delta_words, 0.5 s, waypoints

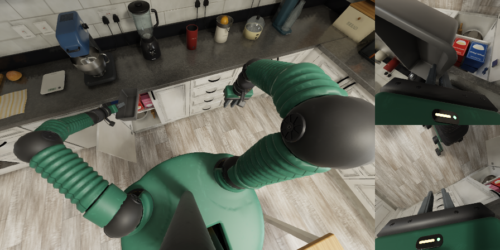R 219 559 368, -1 99 14, -100 0 -2, 26. L -461 744 491, 17 63 76, -94 33 -7, 10. Base. Camera 1553, 0 91 41, 100 0 0

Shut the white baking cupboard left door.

R up 23 tipaway 0 L left 1 up 24 ccw 1 close 10 B500500500
